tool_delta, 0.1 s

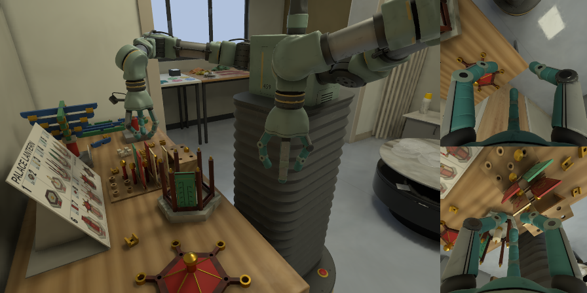R -270 312 807, 0 100 0, 66 0 76, 28, tips 0 -22 147, 19 11 146, -19 11 146. L 140 292 513, 0 100 0, 96 0 28, 62, tips 0 39 147, 33 -20 147, -34 -19 147. Base. Camera 532, -1 41 91, 100 2 0

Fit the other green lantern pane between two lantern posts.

R566507508500500524499t500500500i500500500m500500500 L500500500500500500501t500500500i500500500m500500500
